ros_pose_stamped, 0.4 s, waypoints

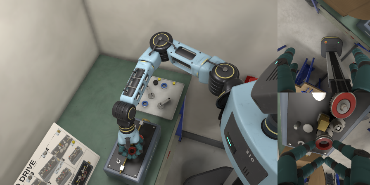R 447 -182 1010, 8 37 -93, -98 20 0, 31, tips 18 -23 131, 19 24 131, -19 8 126, -19 -7 126. L 379 162 1217, 0 0 -100, 0 -100 0, 112, tips 19 66 131, 19 -66 131, -19 -66 131, -19 66 131. Base. Camera 419 207 1978, -7 -57 -82, -96 25 -10
right_pose: {position: {x: 0.4466, y: -0.1822, z: 1.0104}, orientation: {x: -0.620, y: 0.761, z: 0.120, w: 0.148}}
right_gripper: {position: 0.0310}
right_thumb: {thumb_x: 0.0184, thumb_y: -0.0228, thumb_z: 0.1308}
right_index: {index_x: 0.0186, index_y: 0.0243, index_z: 0.1308}
right_middle: {middle_x: -0.0186, middle_y: 0.0084, middle_z: 0.1263}
right_ring: {ring_x: -0.0186, ring_y: -0.0072, ring_z: 0.1260}
left_pose: {position: {x: 0.3786, y: 0.1622, z: 1.2172}, orientation: {x: 1.000, y: 0.001, z: 0.000, w: 0.000}}
left_gripper: {position: 0.1117}
left_thumb: {thumb_x: 0.0186, thumb_y: 0.0661, thumb_z: 0.1310}
left_index: {index_x: 0.0186, index_y: -0.0661, index_z: 0.1310}
left_middle: {middle_x: -0.0186, middle_y: -0.0661, middle_z: 0.1310}
left_ring: {ring_x: -0.0186, ring_y: 0.0662, ring_z: 0.1310}
base: {forward: 0.0000, left: 0.0000, turn_left: 0.000}

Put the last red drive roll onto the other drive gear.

right_pose: {position: {x: 0.4462, y: -0.1824, z: 1.0019}, orientation: {x: -0.620, y: 0.761, z: 0.120, w: 0.148}}
right_gripper: {position: 0.0160}
right_thumb: {thumb_x: 0.0184, thumb_y: -0.0121, thumb_z: 0.1270}
right_index: {index_x: 0.0186, index_y: 0.0065, index_z: 0.1249}
right_middle: {middle_x: -0.0186, middle_y: 0.0084, middle_z: 0.1265}
right_ring: {ring_x: -0.0186, ring_y: -0.0069, ring_z: 0.1253}
left_pose: {position: {x: 0.3784, y: 0.1622, z: 1.2173}, orientation: {x: 1.000, y: 0.001, z: 0.000, w: 0.001}}
base: {forward: 0.0001, left: 0.0000, turn_left: 0.000}
